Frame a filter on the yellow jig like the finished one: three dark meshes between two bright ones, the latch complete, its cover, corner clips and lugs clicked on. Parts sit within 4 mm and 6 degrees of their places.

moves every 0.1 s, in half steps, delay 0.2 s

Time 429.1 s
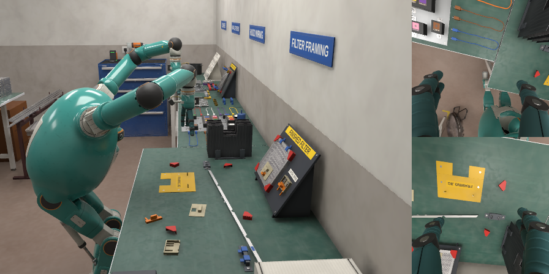C517 R479615650500600499476501597126t500425646i512574647m488574647e450566582 L459593760501600500524500403126t500575645i512426647m488426647e399555800

hold
R500494500 L500494500e505504502
R498480501e506500498 L497480499e511506507
R498464501499500498500e508496499 L497464499499500498500e513498508
R500450500501500497500e506482500 L497450499501500497500e514488504
R499440498e501470502 L497440499e514478497
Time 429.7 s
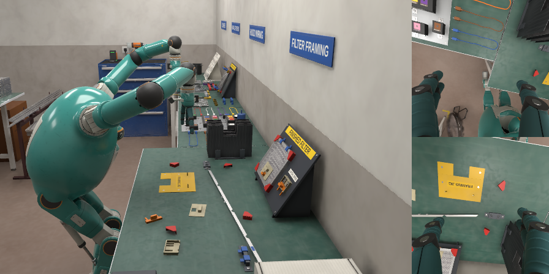C517 R479612650500600499476501597126t500425646i512574647m488574647e450566582 L458589759501600500524500403126t500575645i512426647m488426647e400556800

R497444499e499464503 L497442499e507470495
R498450501500500500500e495462504 L498450501500500500500e501466496
R500452500499500498500e492458503 L498452501e498464494
R498454501e491458503 L498454501499500498500e497462491
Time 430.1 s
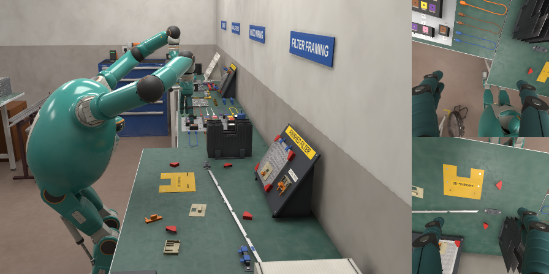C517 R479599650501600500475500597126t500425646i512574647m488574647e450560583 L458577759502600501524500403126t500575645i512426647m488426647e403551800

R498458501e489460504 L499458498e495466491
R500464500e487464507 L500466500e494466489
R502472499e487468507 L503472501501500502500e495470485
R504484501499500503500e488478508 L507486502501500504500e496480482
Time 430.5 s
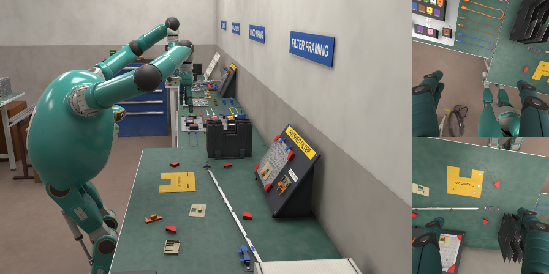C517 R478589650502600500475501597126t500425646i512574647m488574647e449551584 L457567759503600500524499403126t500575645i512426647m488426647e402544798

R506504500499500504500e497496510 L509506501499500504500e504500488
R504510501e501506504 L507510502e505508496
R502512499499500503500
hold
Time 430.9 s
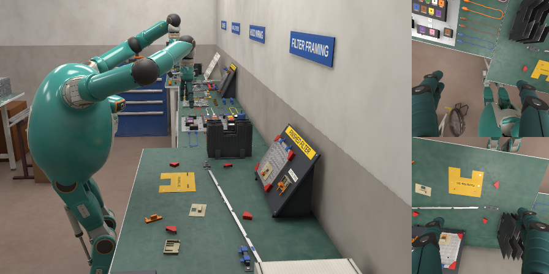C517 R479587650500600499475501597126t500425646i512574647m488574647e446546585 L458565759501600500524500403126t500575645i512426647m488426647e401539795

hold
hold
B500499500
R501498502 B500496499
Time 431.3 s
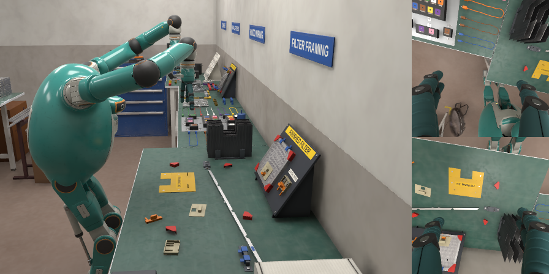C517 R479587649499600499475501597126t500425646i512574647m488574647e447547586 L459565760501600500524500403126t500575645i512426647m488426647e402541795

B500492498
B500488497
B501485496
B501482494
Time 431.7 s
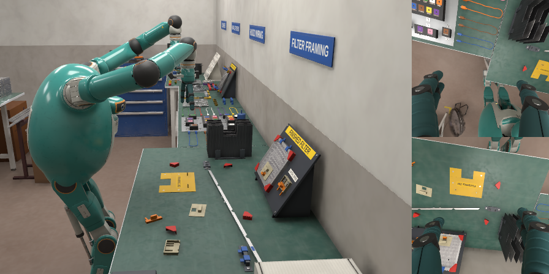C517 R480587647499600499476501597126t500425646i512574647m488574647e447547584 L460565757501600500524500403126t500575645i512426647m488426647e402541793

B501479494
B501476493
B501473492
B501471492
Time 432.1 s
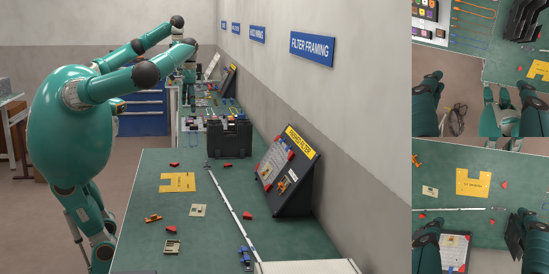C517 R482587637499600499477501597126t500425646i512574647m488574647e448547575 L463565748501600500522500403126t500575645i512426647m488426647e406540785

B501469492
B501467491
B501464489
B501463489
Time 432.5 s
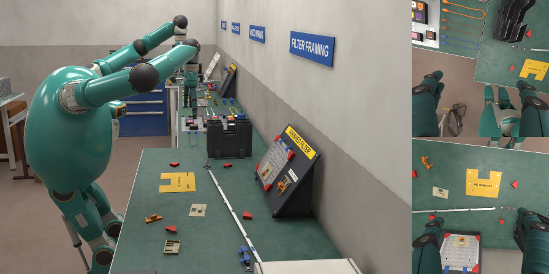C517 R484587622499600499480501598126t500425646i512574647m488574647e449547561 L468565733501600500520500402126t500575645i512426647m488426647e412540772

B501463489
B501462489
B501461489
B501460489
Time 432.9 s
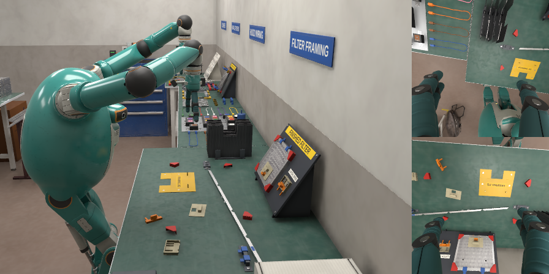C517 R486587602499600499483501599126t500425646i512574647m488574647e449547543 L475565713501600500517500401126t500575645i512426647m488426647e419540755

B501461489
B501461489
B502462490
B502463490
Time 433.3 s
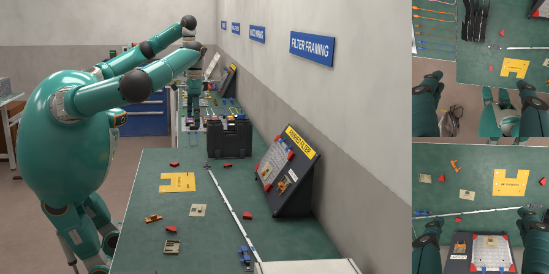C517 R488587581499600499486501599126t500425646i512574647m488574647e449547523 L480565692501600500513500401126t500575645i512426647m488426647e426540737

B501465490
B501467490
B501469491
B501470492
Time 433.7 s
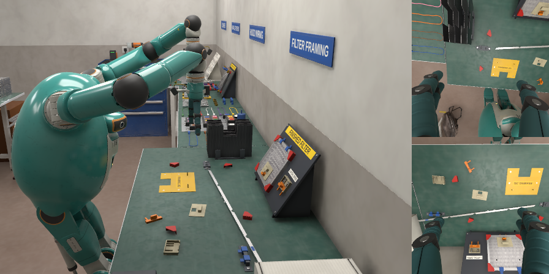C517 R490587562499600499489501599126t500425646i512574647m488574647e449547505 L485565674501600500510500401126t500575645i512426647m488426647e433540719

B501473492
B501476493
B500479494
B500482495
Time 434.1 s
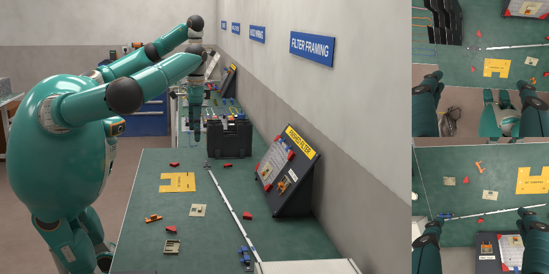C517 R490587546499600499492501600126t500425646i512574647m488574647e448547490 L488565658501600500508500400126t500575645i512426647m488426647e437540705

B501485496
B501488497
B500492498
B500496498
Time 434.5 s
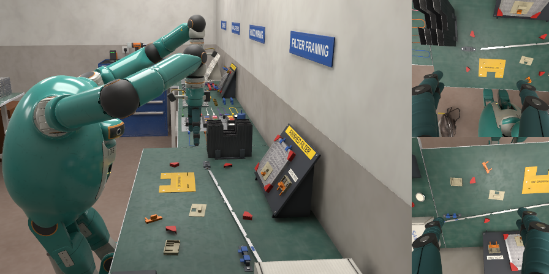C517 R490587538500600499493501600126t500425646i512574647m488574647e447547481 L490565649501600500506500400126t500575645i512426647m488426647e440540695

hold
hold
hold
hold
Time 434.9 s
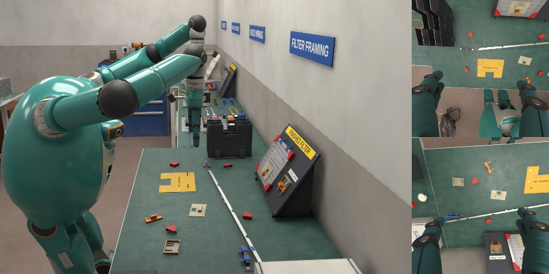C517 R490587536499600499494501600126t500425646i512574647m488574647e446547478 L490565647501600500506500400126t500575645i512426647m488426647e441540693

hold
hold
hold
E505502
E524509
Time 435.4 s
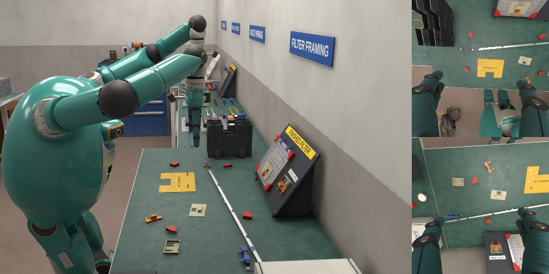C517 R490587536499600499494501600126t500425646i512574647m488574647e446547479 L490565647501600500506500400126t500575645i512426647m488426647e441540693

E554520
E588533
E618545
E636552
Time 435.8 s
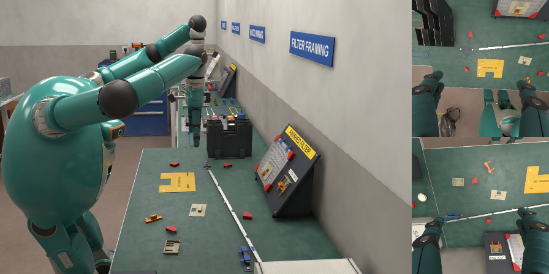C517 R490587536499600499494501600126t500425646i512574647m488574647e446547479 L490565647501600500506500400126t500575645i512426647m488426647e441540693

E641553
E631549
E608541
E574528
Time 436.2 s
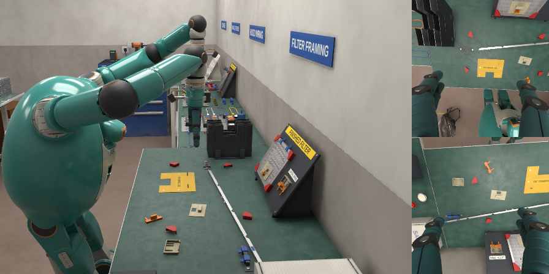C517 R490587536499600499494501600126t500425646i512574647m488574647e446547479 L490565647501600500506500400126t500575645i512426647m488426647e441540693

hold
hold
hold
hold
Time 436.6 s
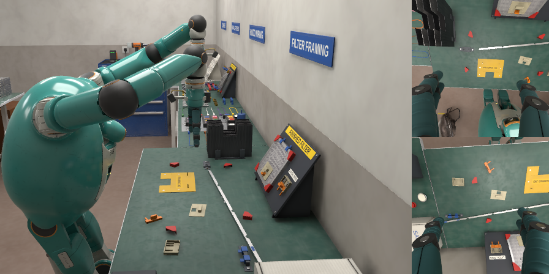C517 R490587536499600499494501600126t500425646i512574647m488574647e446547479 L490565647501600500506500400126t500575645i512426647m488426647e441540693

hold
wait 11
L496510503500488500500t500492500i500509500m500509500e491496509
L494524506500476500500t500488500i500512500m500512500e482490517
L490536510498462499500t500489500i500511500m500511500e473486524
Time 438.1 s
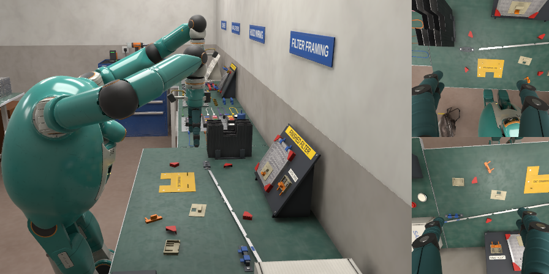C517 R490587536499600499494501600126t500425646i512574647m488574647e446547479 L490565647501600500507500400126t500575645i512426647m488426647e441540693

L486548513498450499500t500491499i500511499m500511499e472498530
L482562517496434498500t500493500i500511500m500511500e468506537
L478578520496422500500t500494500i500511500m500511500e468518542
L477582522496414498500t500494500i500512500m500512500
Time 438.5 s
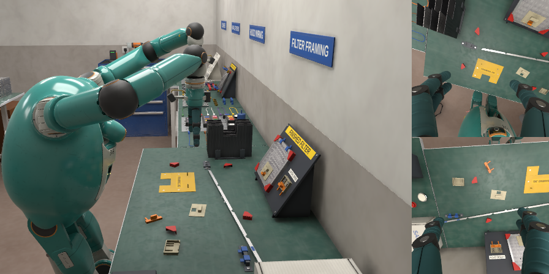C517 R490587536499600499494501600126t500425646i512574647m488574647e446547479 L487576650502600499545498411099t500560646i512444647m488444647e434539700

L476582523498412499500t500493500i500512497m500512497
L475582521499412497500t500492499i500512492m500512492
L475584521499412497500t500492500i500513486m500513486
L477584522497412496500t500491498i500511487m500511487
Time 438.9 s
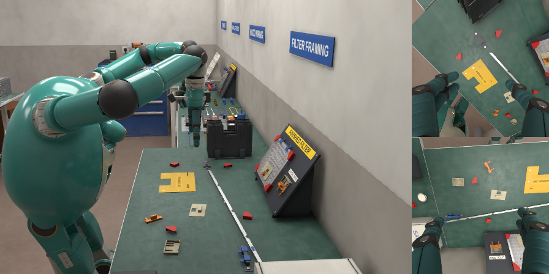C517 R490587536499600499494501600126t500425646i512574647m488574647e446547479 L483592654504600499585496448080t500553646i512456645m488456645e429543706

L477584522499412497500t500491494i500510491m500510491
L477582522500412496500t500491490i500510496m500510496
L477582522502412496500t500490487i500510499m500510499
L475582521502412496500t500489489i500505500m500505500
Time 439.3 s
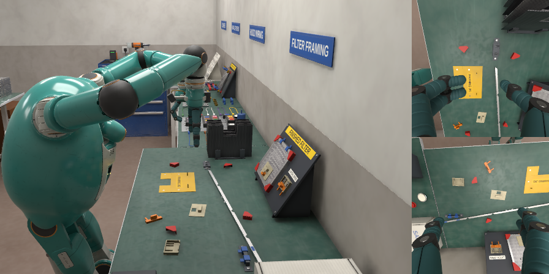C517 R490587536499600499494501600126t500425646i512574647m488574647e446547479 L478610659507600501599493511054t500542642i512471631m488471631e423548712

L476584519502412496500t500490493i500505500m500505500
L478582520502412496500t500492498
L478582520504412497500t500494500
L478582520504412497500t500494500i500501500m500501500
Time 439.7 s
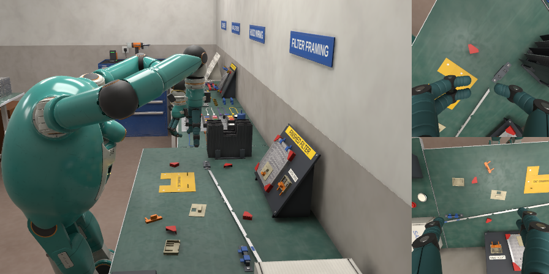C517 R490587536499600499494501600126t500425646i512574647m488574647e446547479 L473628664507600507572490569034t500529629i512478631m488478631e422554715

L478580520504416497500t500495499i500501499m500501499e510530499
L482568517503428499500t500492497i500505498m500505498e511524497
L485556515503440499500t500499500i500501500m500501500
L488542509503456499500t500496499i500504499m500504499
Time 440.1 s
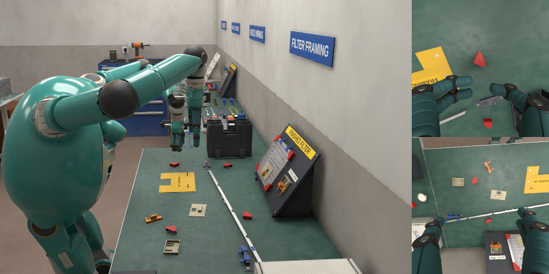C517 R490587536499600499494501600126t500425646i512574647m488574647e446547479 L468646668502599513517487598025t500523629i512480630m488480630e423561715

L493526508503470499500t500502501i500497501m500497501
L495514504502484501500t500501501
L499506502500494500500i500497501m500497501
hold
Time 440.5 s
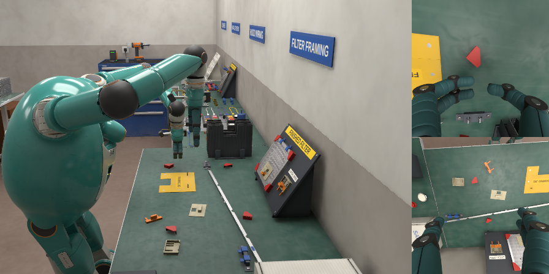C517 R490587536500600499494501600126t500425646i512574647m488574647e447547479 L466654670498599514488486598020t500520628i512482630m488482630e425565715

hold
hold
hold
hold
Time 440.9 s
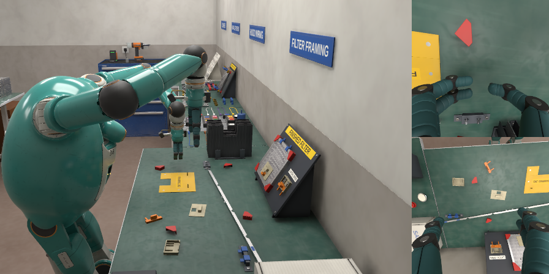C517 R490587536499600499494501600126t500425646i512574647m488574647e447547479 L466654670498599514487486598023t500521629i512480630m488480630e425565715

L498500499500516500500
L495500497500534500500
L493500496500544500500
L493500496499550502500
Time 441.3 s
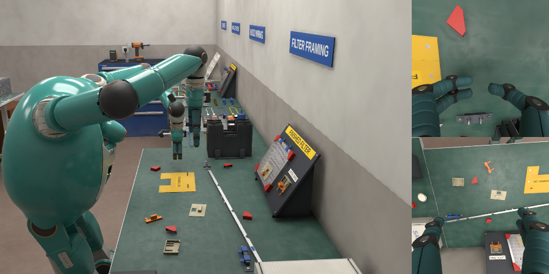C517 R490587536499600499494501600126t500425646i512574647m488574647e447547479 L466654670500599514495486599023t500521629i512480630m488480630e425565715

L493500496499564502500
L490500497498578499500e485488508
L489498496498584499500e482484508
L489498494498586499500
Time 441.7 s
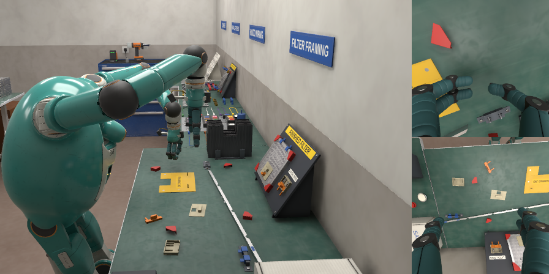C517 R490587536499600499494501600126t500425646i512574647m488574647e447547479 L464654669505599513537486592023t500521629i512480630m488480630e423565716

L489498494498586499500
L489500496500588500500
L489500494500588500500
L489500494500586500500e483488507
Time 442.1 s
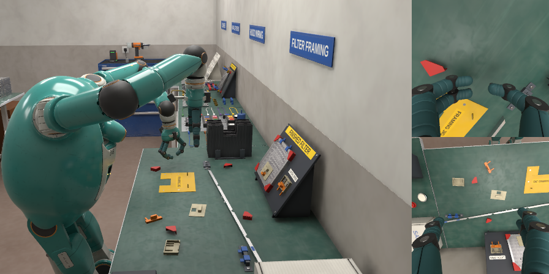C517 R490587536499600499494501600126t500425646i512574647m488574647e447547479 L462654668512599507585486552023t500521629i512480630m488480630e418563719

L489500496500586500500e484486505
L491500495498586499500e483488507
L491500495497588501500
L491500495499588502500
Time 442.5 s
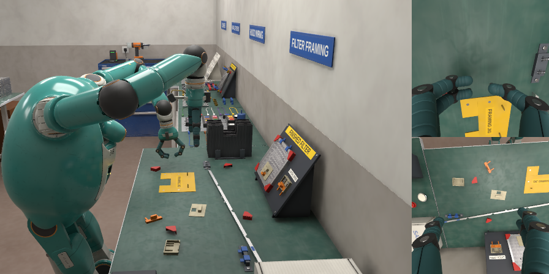C517 R490587536499600499494501600126t500425646i512574647m488574647e446547479 L460654667514599499599486491023t500521629i512480630m488480630e414560720

L493498496498588499500
L491500495498588499500
L491500495498588499500
L491500495500588500500e507494495
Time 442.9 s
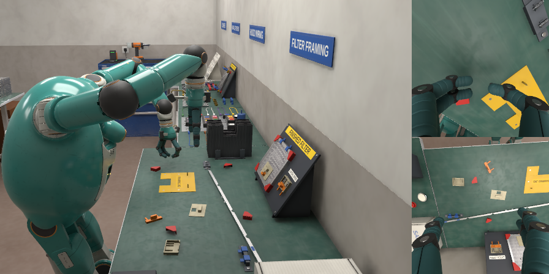C517 R490587536499600499494501600126t500425646i512574647m488574647e447547479 L458654665510599490573486433023t500521629i512480630m488480630e411559721

L491500495500588500500e510492494
L492498493498586499500
L490502493498586499500
L492500493500588500500
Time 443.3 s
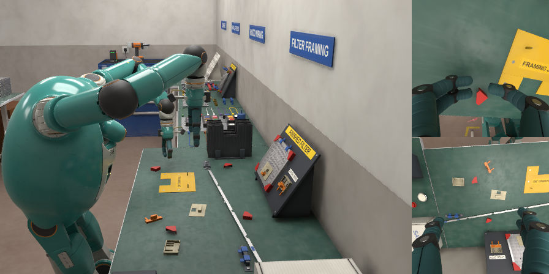C517 R490587536500600499494501600126t500425646i512574647m488574647e446547479 L456654664502599486517486402023t500521629i512480630m488480630e412558721

L491500495500588500500
L490500493498588499500e519500490
L490500493498588499500e522498489
L492498493500588500500e526500487
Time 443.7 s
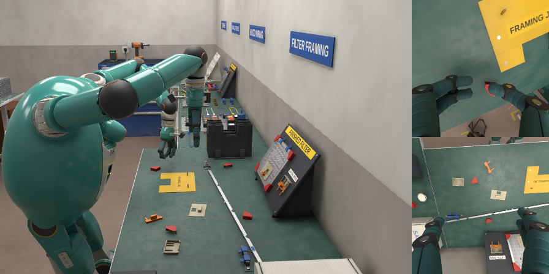C517 R490587536499600499494501600126t500425646i512574647m488574647e446547479 L454654663493599488455486412023t500521629i512480630m488480630e415559720

L490500493500588500500
L492498493498586499500
L490500493497586501500
L490500493500586500500
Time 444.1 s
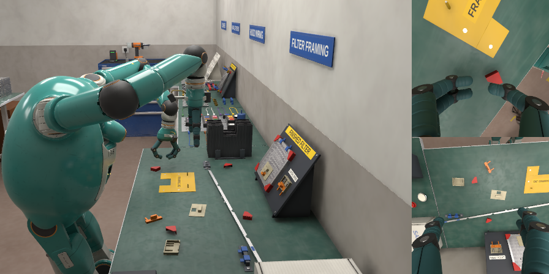C517 R490587536500600499494501600126t500425646i512574647m488574647e447547479 L452654661487599494410486458023t500521629i512480630m488480630e420559717

L490500493500588500500e521498486
L490500493498588499500e519494485
L490500493498586499500
L488500493500586500500
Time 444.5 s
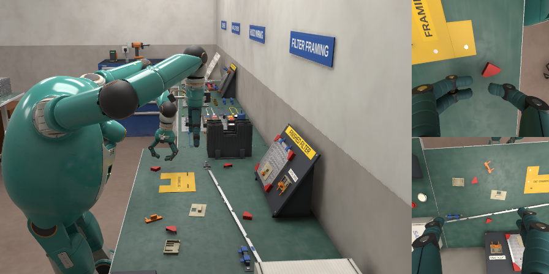C517 R490587536499600499494501600126t500425646i512574647m488574647e446547479 L450654660486599503403486521023t500521629i512480630m488480630e424560715

L489498494500586500500
L489500494499582502500
L489500494499570502500
L494500494498556499500e507490490
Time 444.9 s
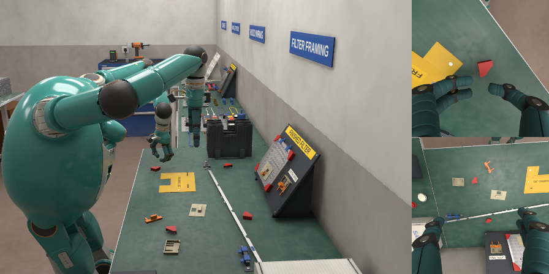C517 R490587536499600499494501600126t500425646i512574647m488574647e447547479 L447654659491599511435486574023t500521629i512480630m488480630e427560713

L496500495498538499500e516464479
L497502494500526500500e533432456
L497502496500518500500e544408433
L498498499500516500500e541402420
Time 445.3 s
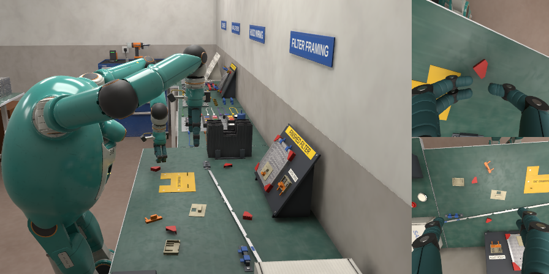C517 R490587536499600499494501600126t500425646i512574647m488574647e446547479 L446654658495599513467487593023t500521629i512480630m488480630e429557711

L498498504502512501500e529428434
L500496504
hold
hold
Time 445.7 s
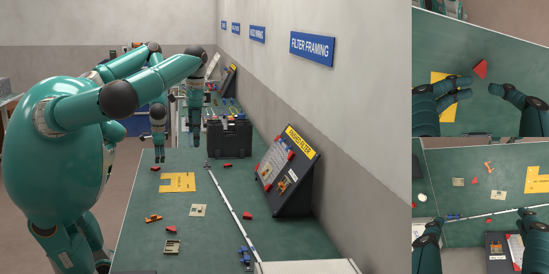C517 R490587535500600499494501600126t500425646i512574647m488574647e446547479 L446653657497599514477486596023t500521629i512480630m488480630e437539696

hold
L491512500
L484526500498500499500e502534517
L481536501e507544517
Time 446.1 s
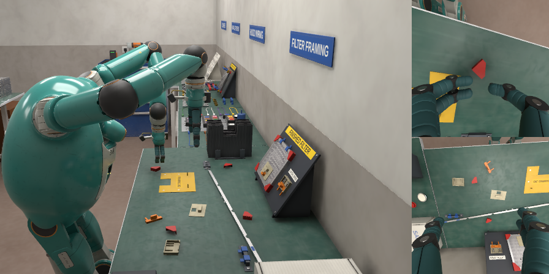C517 R490587536499600499494501600126t500425646i512574647m488574647e446547479 L446654658497599514477486596023t500521629i512480630m488480630e437538695

L483540502
L490536501500502500500
L497526501
L498514499
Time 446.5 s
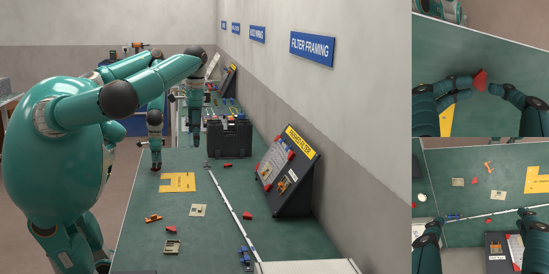C517 R490587536499600499494501600126t500425646i512574647m488574647e447547479 L442662658497599513477487596023t500521629i512480630m488480630e439546698

L500506500
hold
L500500500t500495500i500504500m500504500
Lt500494500i500505500m500505500
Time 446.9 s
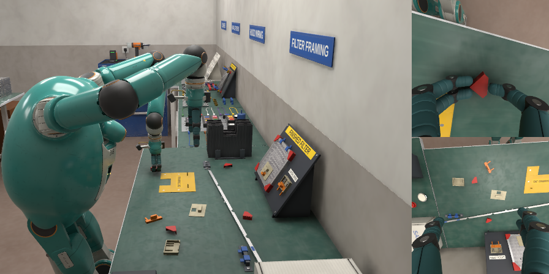C517 R490587536499600499494501600126t500425646i512574647m488574647e446547479 L442664658497599513478487597023t500521629i512480630m488480630e441549697

hold
Lt500501500i500505500m500501500
Lt500499499i500502499m500502499
Lt500497498i500503498m500504498
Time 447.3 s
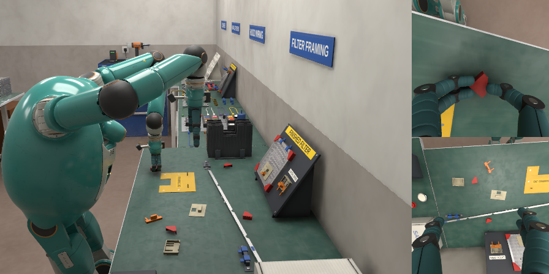C517 R490587536499600499494501600126t500425646i512574647m488574647e446547479 L442664658497599513478487597017t500517630i512483631m488483631e441549697

Lt500496497
Lt500496498
hold
hold
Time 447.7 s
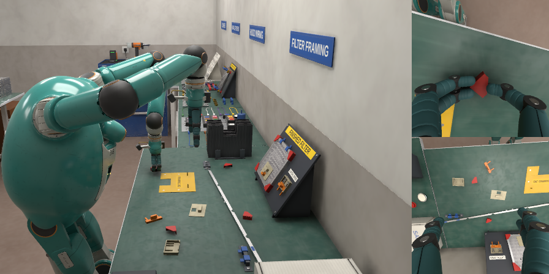C517 R490587536499600499494501600126t500425646i512574647m488574647e447547479 L442664658497599513478487597017t500518629i512484631m488483631e441549697

L500484500
L502468501500498500500
L508466507500492500500e473478520
L514472512500482500500e467496532
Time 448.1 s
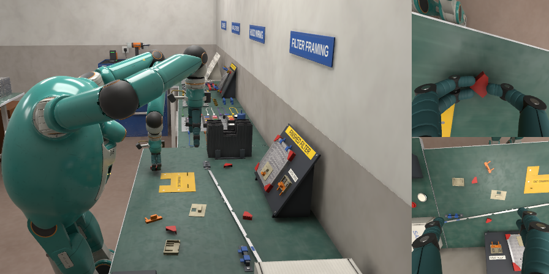C517 R490587536499600499494501600126t500425646i512574647m488574647e447547479 L442662658497599513477487596017t500518629i512484631m488483631e440548697

L515482510500464500500e468516537
L510494507502446501500e479522530
L511500508502430501500e487516520
L515500510500418500500e478520527
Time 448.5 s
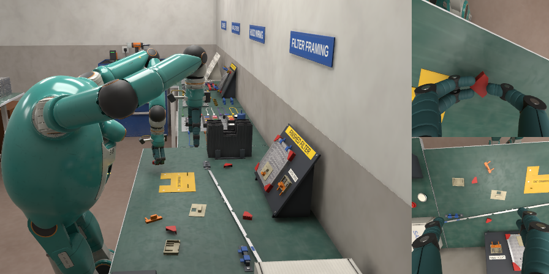C517 R490587536499600499494501600126t500425646i512574647m488574647e446547479 L444657660494599512459487590017t500518629i512484631m488483631e434546703

L516500513500414500500e475522530
L518498517501416498500i500503498m500504497e478510520
L520500518501414498500t500495497i500504498m500505497
L521500516500414500500t500494497
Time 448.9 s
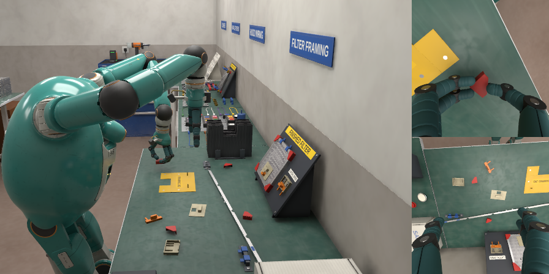C517 R490587536500600499494501600126t500425646i512574647m488574647e447547479 L447657662488599507415486551017t500518629i512484630m488483631e429551709

L521500516500414500500
L520500518502414501500e483500511
L518502517502414501500e483498511
L518502517501414498500e484498509
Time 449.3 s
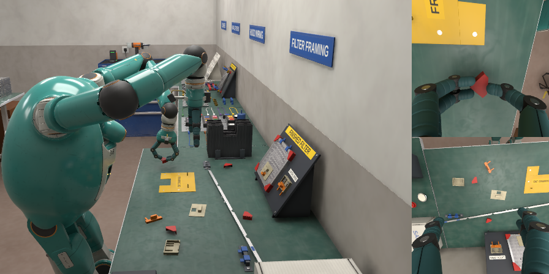C517 R490587536499600499494501600126t500425646i512574647m488574647e447547479 L452657666487599498402486489017t500518629i512484630m488483630e425552712

L518502517501416498500
L520498518500414500500
L518498517500414500500
L518502517502414501500
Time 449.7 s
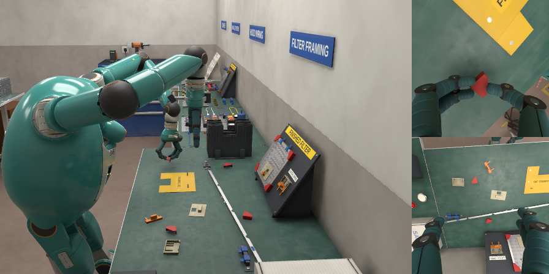C517 R490587536499600499494501600126t500425646i512574647m488574647e447547479 L456657669490599491428487432017t500518629i512484630m488483630e421552715

L519500515502414501500e488496505
L519500515501414498500e489492503
L518500517501414498500
L516502516500414500500
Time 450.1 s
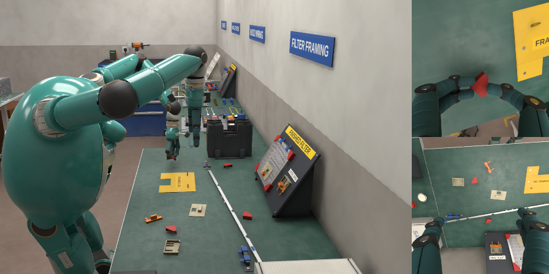C517 R490587536500600499494501600126t500425646i512574647m488574647e446547479 L460657672497599487483486402017t500518629i512484630m488483630e417552717

L519498515500412500500e486508508
L519500515502414501500e493508505
L519500515502414501500
L517500514501414498500
